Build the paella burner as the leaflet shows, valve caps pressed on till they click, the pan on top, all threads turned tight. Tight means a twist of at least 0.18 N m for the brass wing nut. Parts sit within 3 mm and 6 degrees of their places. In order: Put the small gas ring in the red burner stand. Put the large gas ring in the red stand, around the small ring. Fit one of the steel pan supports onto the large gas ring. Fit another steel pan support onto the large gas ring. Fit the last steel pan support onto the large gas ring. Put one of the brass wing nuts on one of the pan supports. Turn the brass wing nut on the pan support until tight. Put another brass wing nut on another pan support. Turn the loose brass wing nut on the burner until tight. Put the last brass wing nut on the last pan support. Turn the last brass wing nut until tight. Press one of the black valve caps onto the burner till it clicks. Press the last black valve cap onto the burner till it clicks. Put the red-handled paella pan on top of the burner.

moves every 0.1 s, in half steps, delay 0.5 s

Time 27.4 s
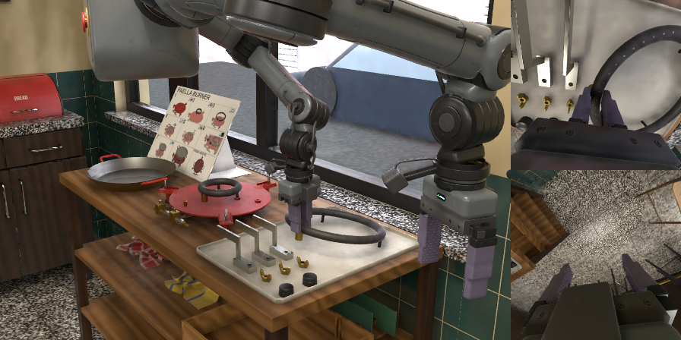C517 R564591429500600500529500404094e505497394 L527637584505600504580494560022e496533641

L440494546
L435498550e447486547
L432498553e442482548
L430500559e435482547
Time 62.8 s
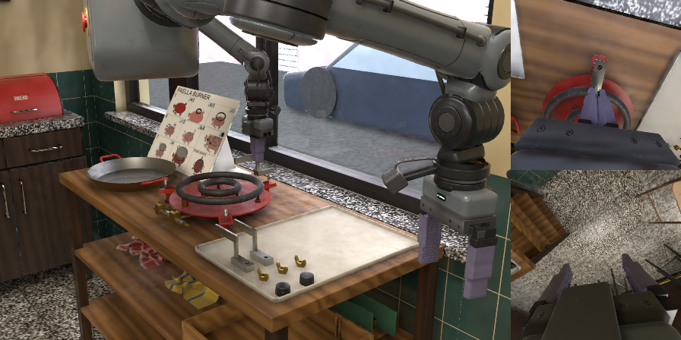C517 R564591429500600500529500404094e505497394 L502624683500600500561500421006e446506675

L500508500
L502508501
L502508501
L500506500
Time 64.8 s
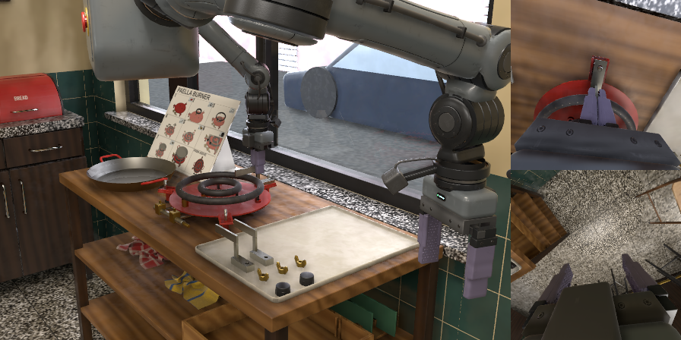C517 R564591429500600500529500404094e505497394 L502634683500600500561500421006e452510674

hold
hold
L500500500500500500524
hold
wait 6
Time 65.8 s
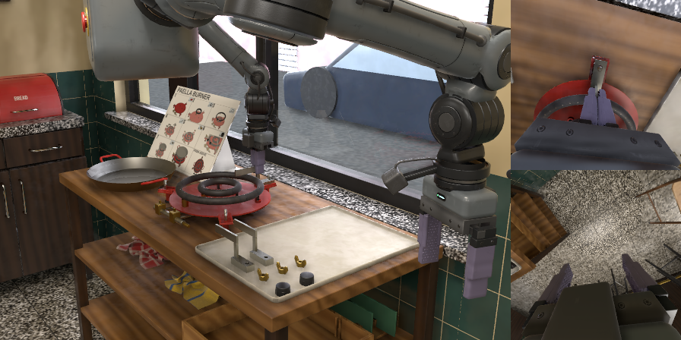C517 R564591429500600500529500404094e505497394 L502634683500600499561500421006e452510674

hold
L500496500
L500488500
L500474500
L500462497
L501456490500504500500
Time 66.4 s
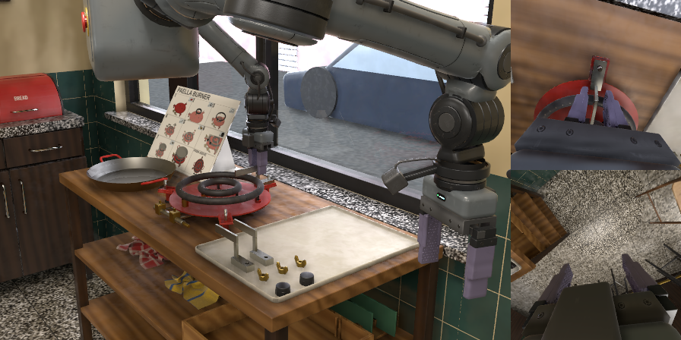C517 R564591429500600500529500404094e505497394 L502634683500600499561500421030e452510674

L500458472500512500506
L500472438500528500500
L499488405499540502500
L500496385500548500500
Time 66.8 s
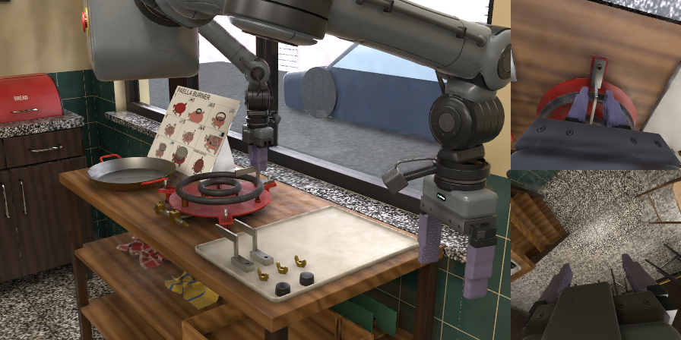C517 R564591429500600500529500404094e505497394 L502630682500600500561500421030e450508674

L500498378500552500500e525498498
L500500375500552500500
L502500374500552500500
L500502372499554502500
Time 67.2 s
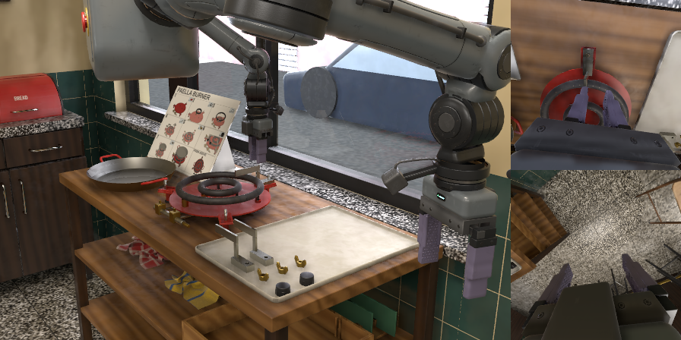C517 R564592429500600500529500404094e505497394 L502622673500600500548500412030e446505675

L500500372499554502500
L500500375500552500500e586516473
L500500375500552500500e595520462
L500500375500552500500e601522451
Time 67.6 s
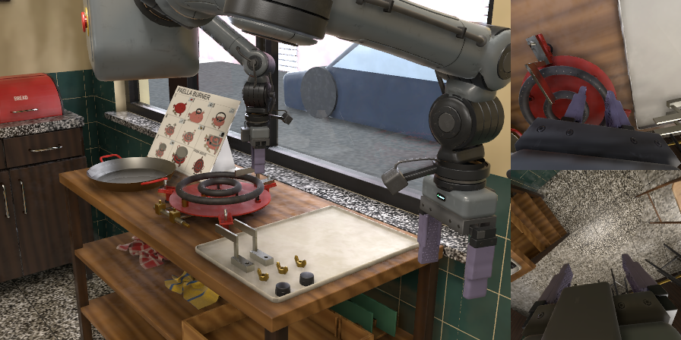C517 R564591429500600500529500404094e505497394 L502622642500600500506500400036e453506674

L499500374499552502500e604526438
L500500375499552502500e601530426
L501502381498550499500e595526418
L499506398498544499500
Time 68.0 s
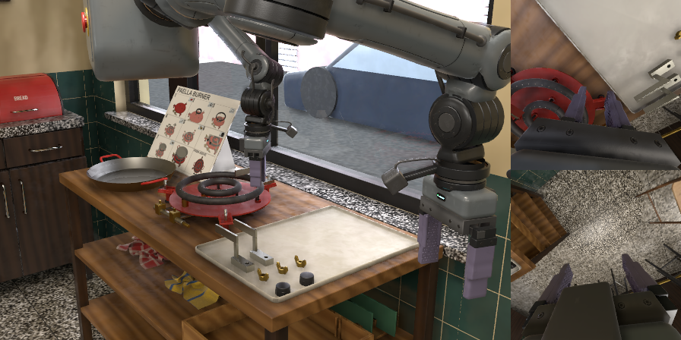C517 R564591429500600500529500404094e505497394 L501622618500600501470500405036e467509670

L495512425500534500500
L494520461500518500500
L493528489500508500500
L492528504
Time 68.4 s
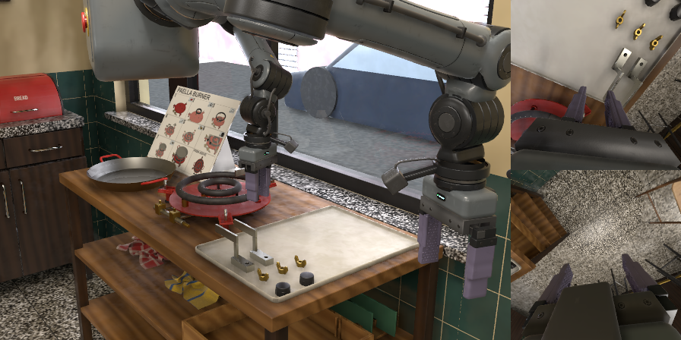C517 R564591429500600500529500404094e505497394 L501622587500600500432500427036e494516651

L492522506
L496514505
L500508503
hold
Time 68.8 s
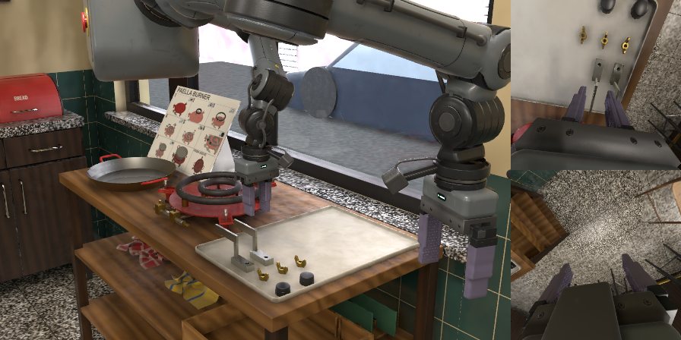C517 R564591429500600500529500404094e505497394 L500626576500600500420500439036e501520642

hold
L500500500
L500502500
L500508500
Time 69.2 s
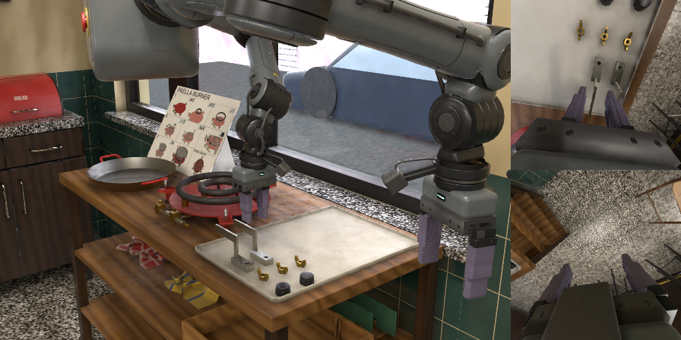C517 R564591429500600500529500404094e505497394 L499630577500600500420500440036e500523642

L500514500500502500500
L500520500
L503522500500502500500
L501526498
L500532500
L500534500
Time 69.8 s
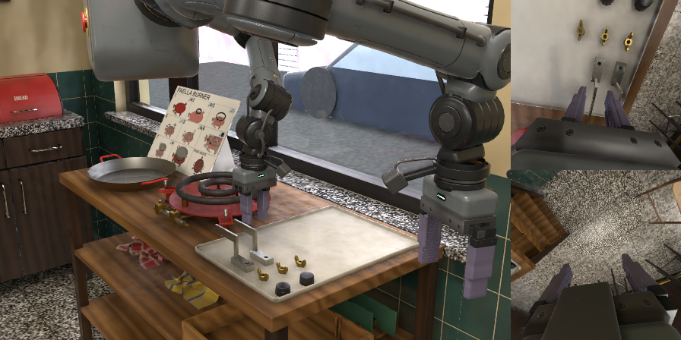C517 R564591429500600500529500404094e505497394 L499631577500600500420500440036e500524642

L500528500
L500518500
L500510500
L502504501
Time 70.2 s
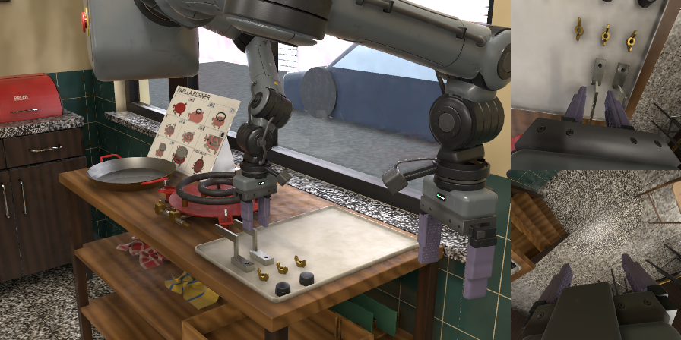C517 R564591429500600500529500404094e505497394 L499637577500600500419500441036e499527640

L500502500
hold
L500500500500500500464
hold
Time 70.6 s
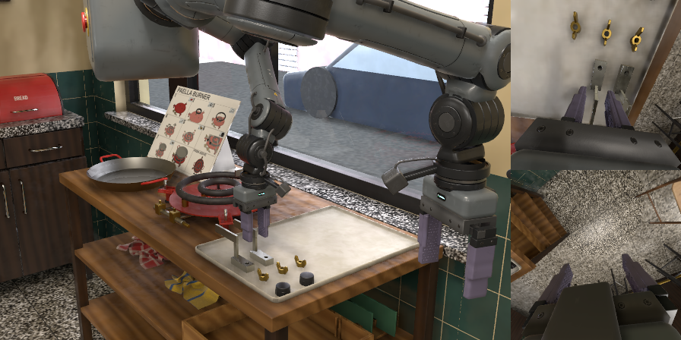C517 R564591429500600500529500404094e505497394 L499642577500600500419500441036e498530639

hold
hold
hold
hold
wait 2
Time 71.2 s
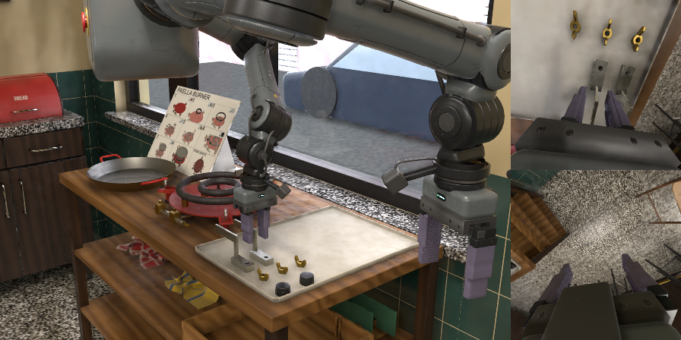C517 R564591429500600500529500404094e505497394 L499643577500600500419500441036e498530639

hold
hold
L500492500
L500482500
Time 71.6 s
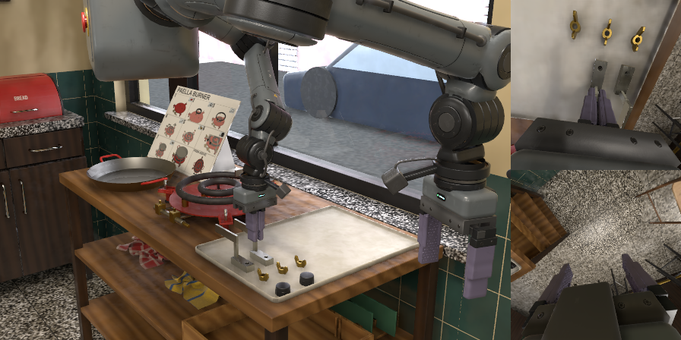C517 R564591429500600500529500404094e505497394 L499642577500600500419500441006e498530639

L502454501
L502428501
L499414504500496500500
L493416512499486502500e501446524
L479438535500464500500
L467464556502442501500
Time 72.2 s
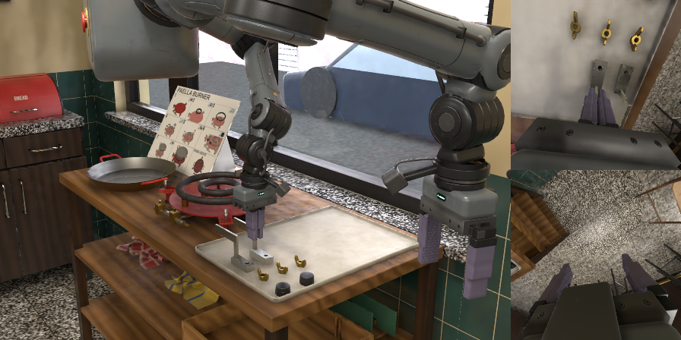C517 R564591429500600500529500404094e505497394 L499641577500600500419500441006e499529640

L455484569500424503500
L453494578500412500500
L451500584500408500500
L448500584500408500500e380482566
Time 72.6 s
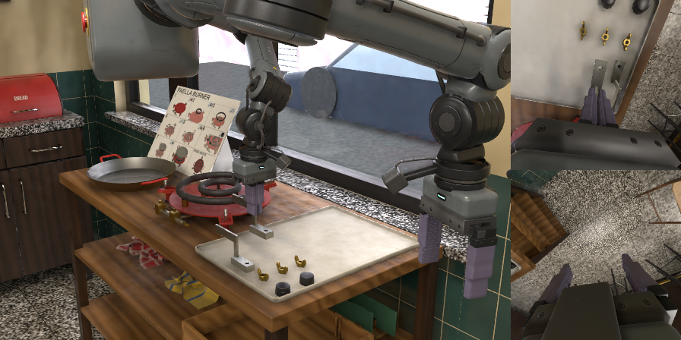C517 R564591429500600500529500404094e505497394 L499624579500600500422500437006e499519645

L448500584500410500500e374476554
L451500584500410500500e368474543
L449498583500410500500e365470530
L448498584502410501500
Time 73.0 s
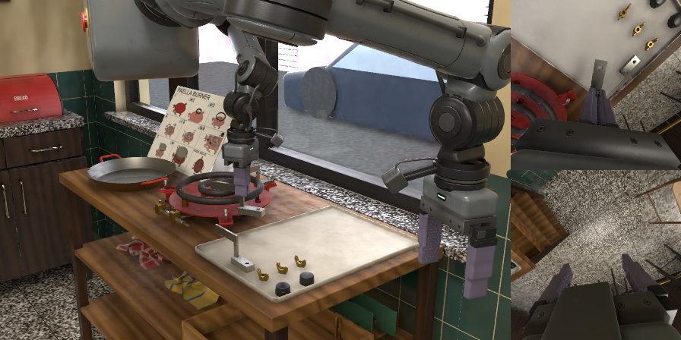C517 R564591429500600500529500404094e505497394 L490619593500600500467500406006e484516660

L449500585502410501500
L451500584500410500500
L449498583501410498500
L449498583501408498500
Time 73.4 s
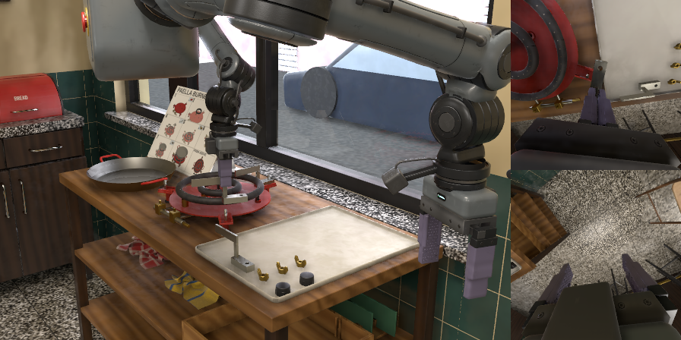C517 R564591429500600500529500404094e505497394 L478619614500600499544499410006e448509674

L451498584500410500500
Re500500500 L451498584500410500500e421478473
L451498584502410501500e429484472
L449500583502410501500e439488473
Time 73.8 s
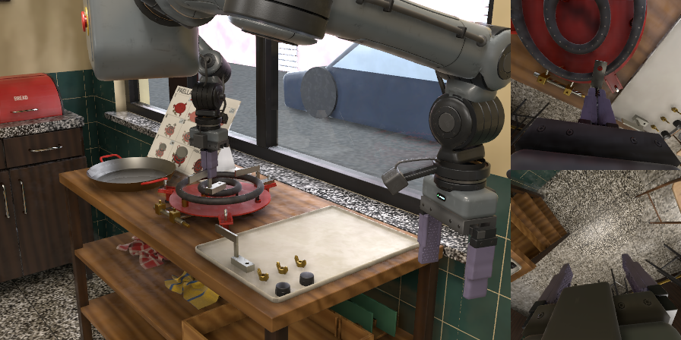C517 R564591429500600500529500404094e505497394 L466619633500600500591500459006e420502674

L449498583500410500500e448488472
L452498580500412500500e458492475
L459502568502426501500e473498483
L469506552502444501500
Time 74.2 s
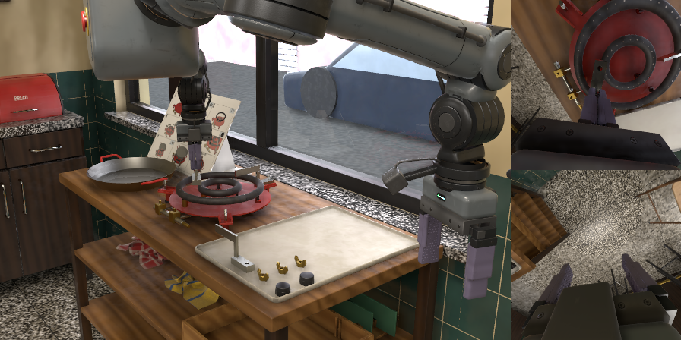C517 R564591429500600500529500404094e505497394 L457619649500600500598500520006e406498670

L483512530500468500500
L493514512500488500500
L500514503
L500512500
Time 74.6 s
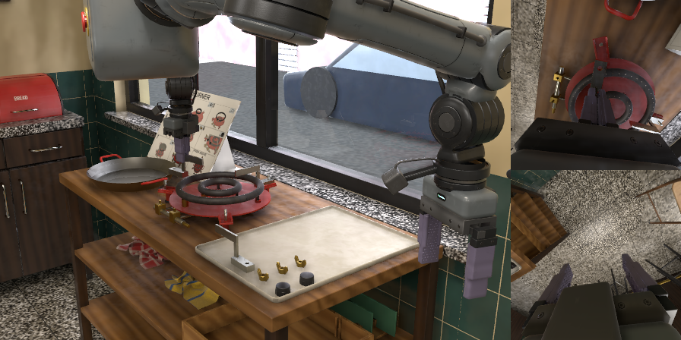C517 R564592429500600500529500404094e505497394 L445619669500600500557500582006e393495663

L502506501500500500500
L500502500
L500500500
hold
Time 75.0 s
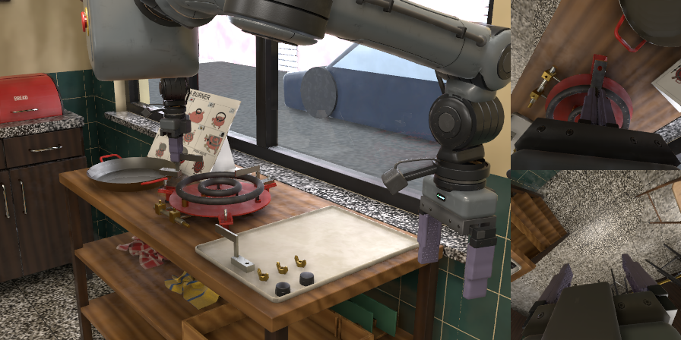C517 R564591429500600500529500404094e505497394 L441622675500600500539500592006e394496664

hold
hold
hold
hold
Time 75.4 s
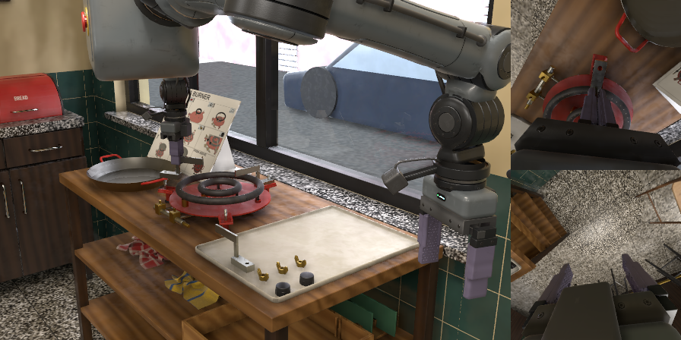C517 R564591429500600500529500404094e505497394 L441624675500600500539500592006e395496665

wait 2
L499500502
L496502502501498498500
L496504502
L497506500e512496507
L500508500e519492511
L502508501e518496510
L500508500
L500508500
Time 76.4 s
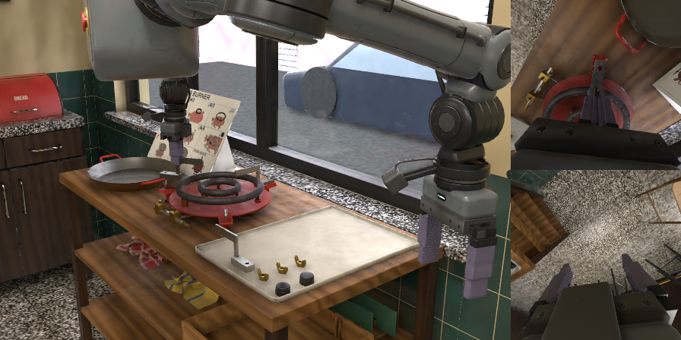C517 R564591429500600500529500404094e505497394 L441624675500600500538500593006e395496664

L500508500
L502508501
L500508500
L500508500e515500510
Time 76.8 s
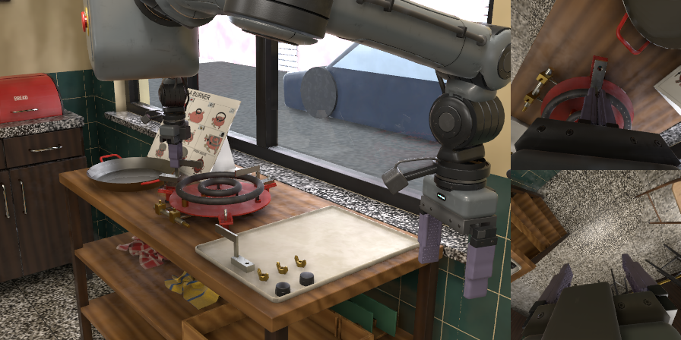C517 R564591429500600500529500404094e505497394 L441626675500600500538500593006e398495666

L500508500e519500508
L499508502e515500507
L499508502
L500508500
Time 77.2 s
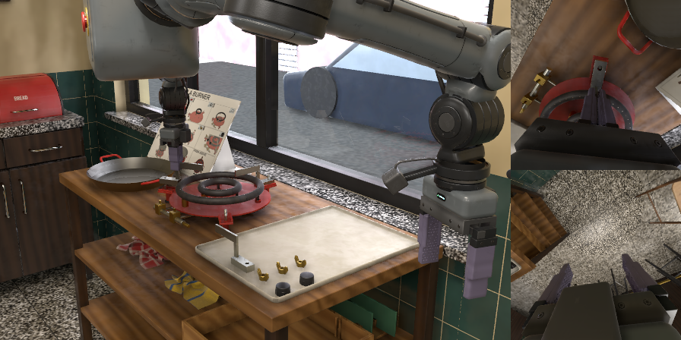C517 R564591429500600500529500404094e505497394 L441629675500600500538500593006e401496667

L500508500
L500508500
L500508500
L500506500
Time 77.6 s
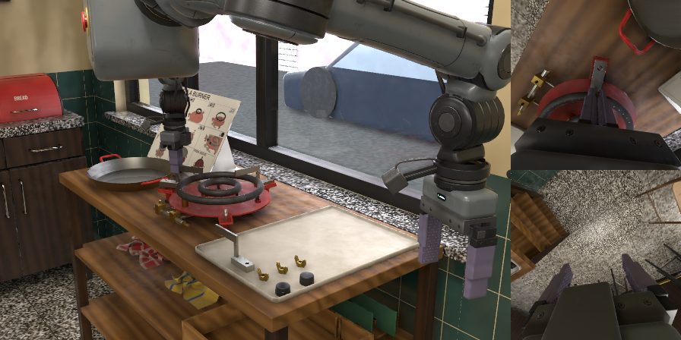C517 R564591429500600500529500404094e505497394 L441631675500600500538500593006e404496669

hold
hold
L500502500500500500524
hold
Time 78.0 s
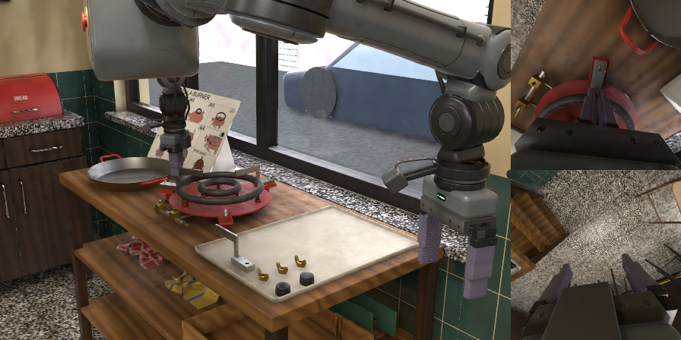C517 R564591429500600500529500404094e505497394 L441633675500600500538500593006e406497670

hold
L500502500
hold
hold
L500498500
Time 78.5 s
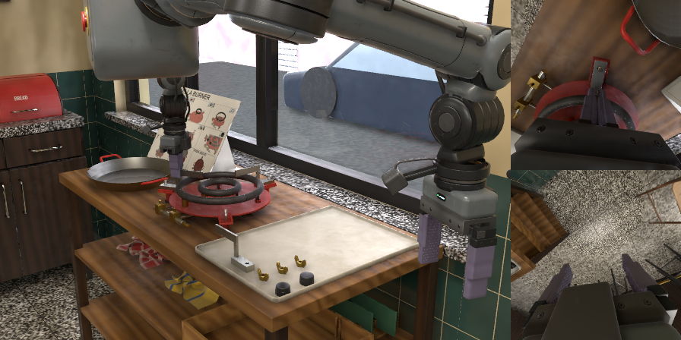C517 R564591429500600500529500404094e505497394 L441634675500600500538500593006e407497670

L500494500
L500486500
L500472500
L501460498500502500500
L502454494500508500500
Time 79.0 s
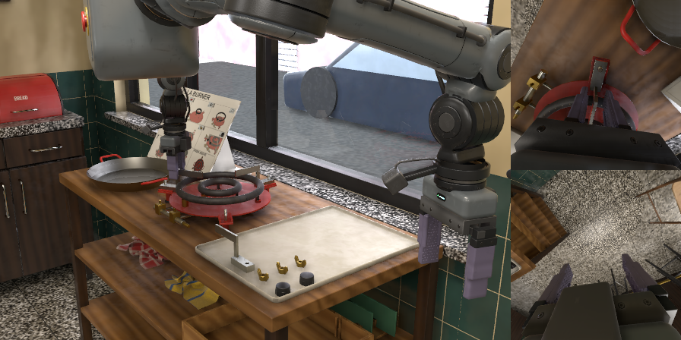C517 R564591429500600500529500404094e505497394 L441634675500600500538500593030e407497670

L510460479500522500506
L521474453500544500500
L534488432500566500500
L541496417500582500500
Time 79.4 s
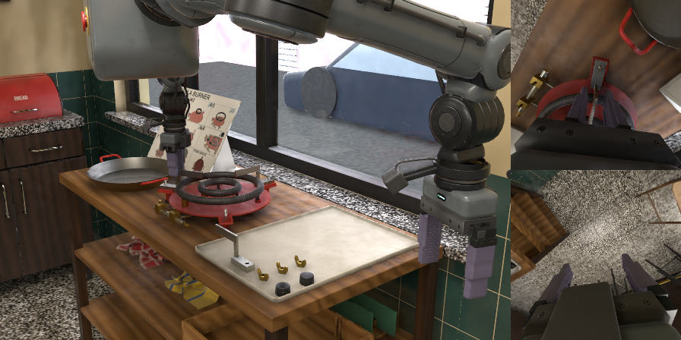C517 R564591429500600500529500404094e505497394 L441631675500600500538500593030e404496669

L543500408499590502500
L544500407500592500500
L543500408500590500500
L543500408500592500500
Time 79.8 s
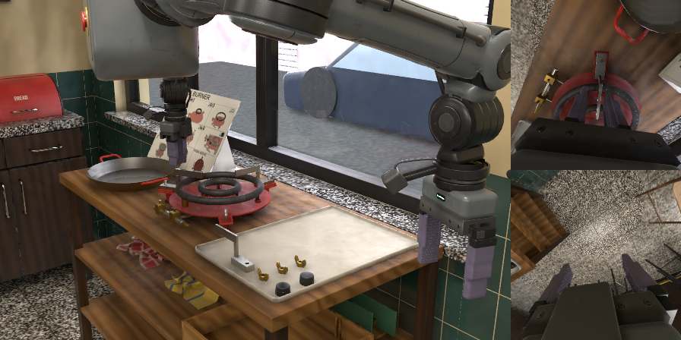C517 R564592429500600500529500404094e505497394 L443622670500600500554500584030e399492666

L546500408500592500500
L543502408499590502500
L543500408500590500500e595552511
L543500408500592500500e610552506
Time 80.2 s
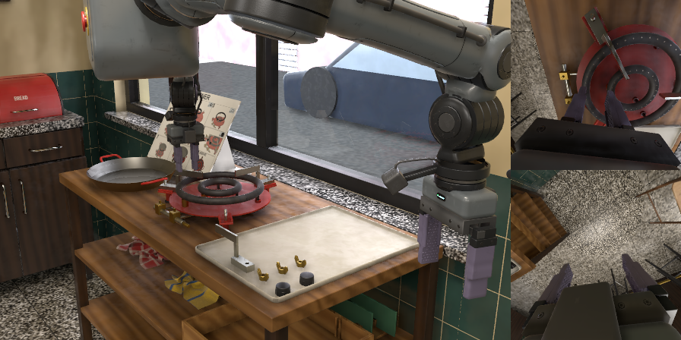C517 R564591429500600500529500404094e505497394 L452622650500600500595500533036e407495670

L544500409500592500500e624554495
L544500407500590500500e633556481
L543500408500590500500e638554466
L543500408499590502500e640548451
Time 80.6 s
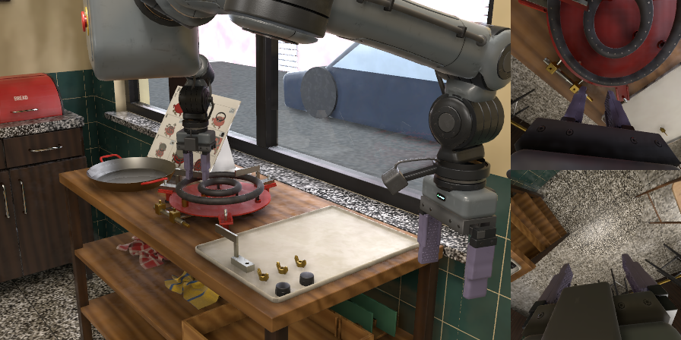C517 R564591429500600500529500404094e505497394 L463622627500600500590500456036e428508674

L543500408499590502500e640542435
L544500407500590500500e635534423
L543500408500590500500e623526412
L541500407500590500500
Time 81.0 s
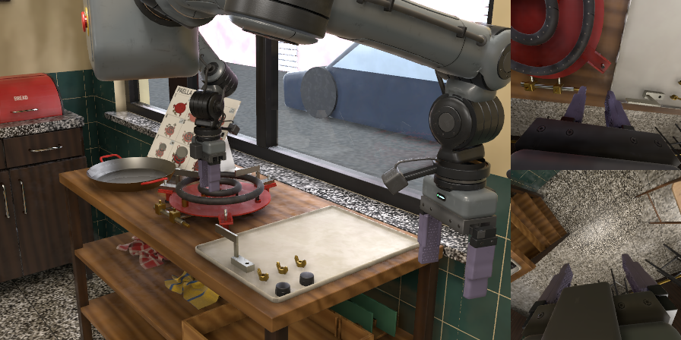C517 R564591429500600500529500404094e506497394 L472622607500600500539500408036e456520670

L538504417500582500500
L531508432500568500500
L519514456500548500500
L503524481500524500500
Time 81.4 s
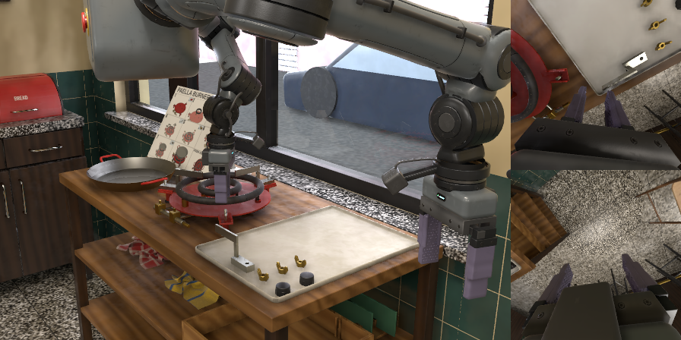C517 R564591429500600500529500404094e505497394 L481622589500600500479500402036e479526659

L494530501
L492526506
L495520506498500499500
L497512503
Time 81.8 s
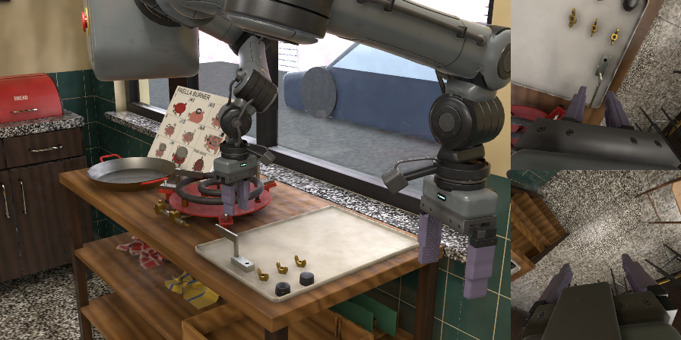C517 R564591429500600500529500404094e505497394 L489623571500600501426500432036e498530640

L499504502
hold
L500500500
hold
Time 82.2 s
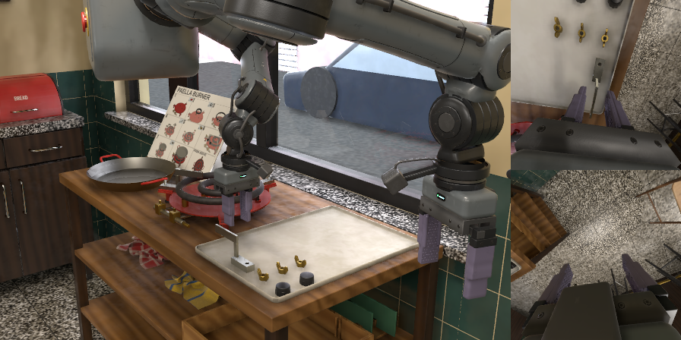C517 R564591429500600500529500404094e505497394 L488629569500600501419500441036e498533638

hold
L500502500
L500504500
L500508500
L497514500
L497518500
L497522500
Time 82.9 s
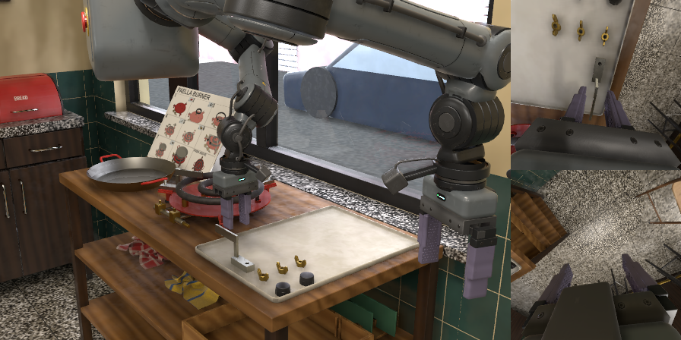C517 R564591429500600500529500404094e505497394 L488630569500600500419500441036e497534638

L500528500
L500532500
L498532499
L498528499
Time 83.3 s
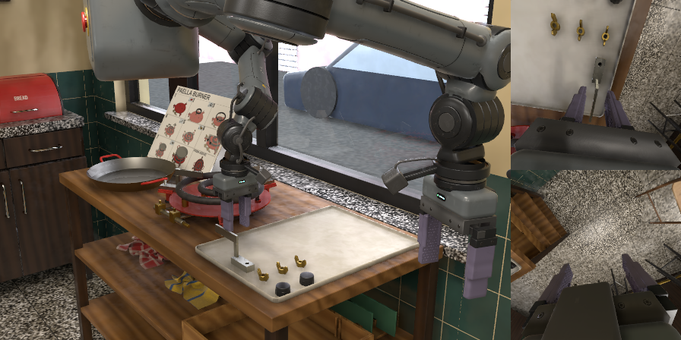C517 R564591429500600500529500404094e505497394 L488632569500600500419500441036e497535638

L500520500
L500510500
L500504500
hold
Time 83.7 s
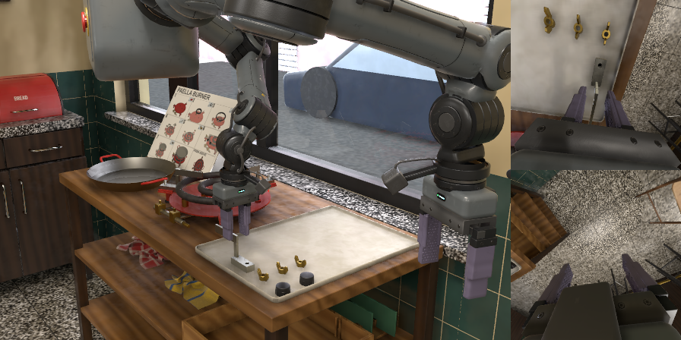C517 R564591429500600500529500404094e505497394 L488639570500600500419500441036e494538637

hold
L500500500499500502464
hold
hold
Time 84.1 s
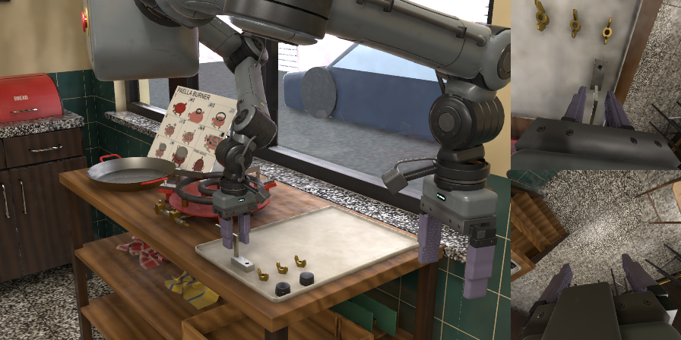C517 R564591429500600500529500404094e505497394 L488642569500600500419500441036e494540637

hold
hold
hold
hold
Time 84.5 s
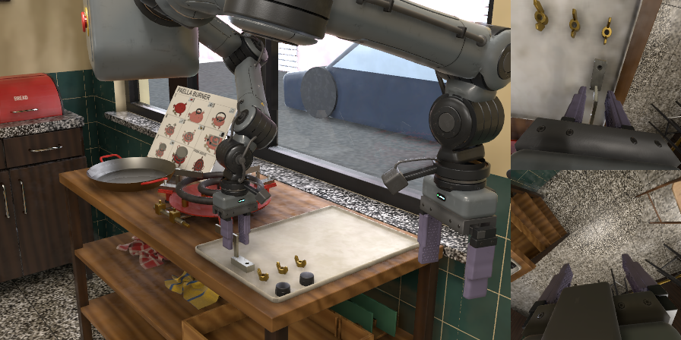C517 R564591429500600500529500404094e505497394 L488643569500600500419500441036e494540637

hold
hold
hold
L500496500
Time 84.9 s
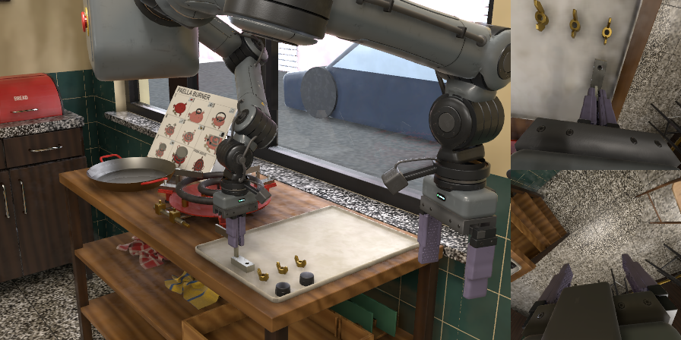C517 R564591429500600500529500404094e505497394 L488642569500600500419500441006e494540637

L500490500
L500474500
L500460500
L501450506500502500500
L499446517501504498500
L494456545501510498500
L488468573500518500500
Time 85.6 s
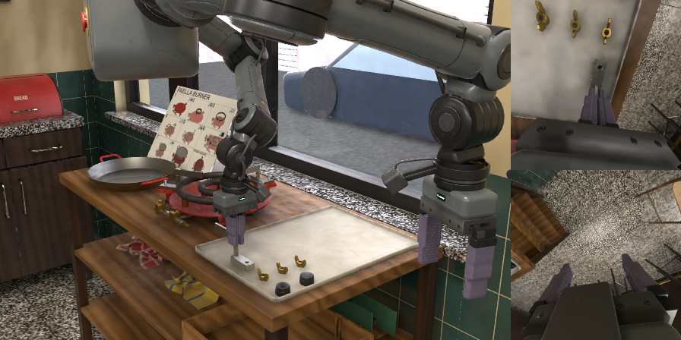C517 R564591429500600500529500404094e505497394 L488641569500600500419499441006e494539638

L482476600500526503500e440442588
L480480611500528500500e416436591
L482482615500528500500
L481482617500530500500e365450580
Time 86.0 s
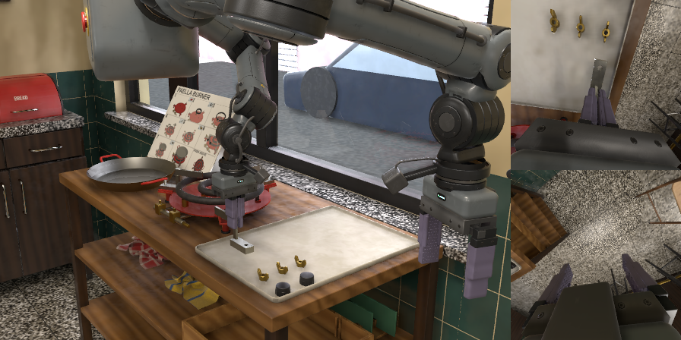C517 R564591429500600500529500404094e505497394 L487630572501600500418500443006e495534640

L479482615500530500500e355452567
L479484613500528500500e366452545
L484488594501524498500e396460525
L488494571501518498500
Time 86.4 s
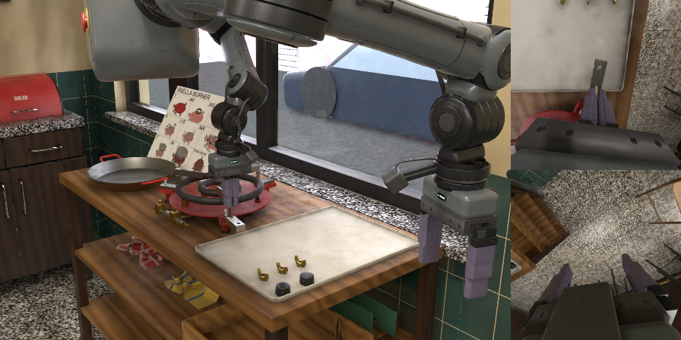C517 R564591429500600500529500404094e505498394 L484625594500600500408500460006e482522658

L494502539500512500500
L498508514
L500508503
L500506500
